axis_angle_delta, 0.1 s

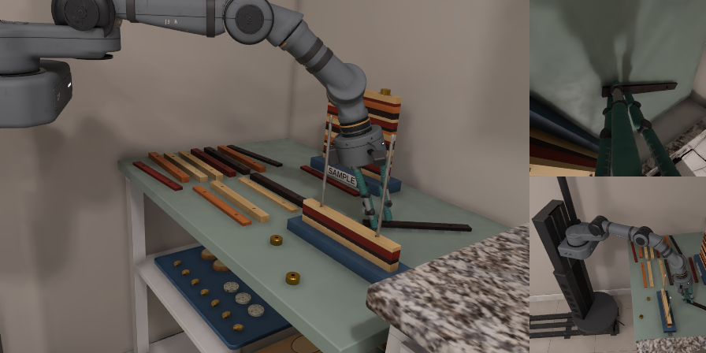R 797 -71 23, 32 -11 -94, 73 66 17, 28. Base. Camera 312 -924 442, 24 91 -34, 97 -23 5

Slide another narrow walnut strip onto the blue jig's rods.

position: -1.3 2.8 0.0; rotation: 0.00 0.13 -0.99 5.6; gripper: 2.7
base: 0.0 0.0 0.0
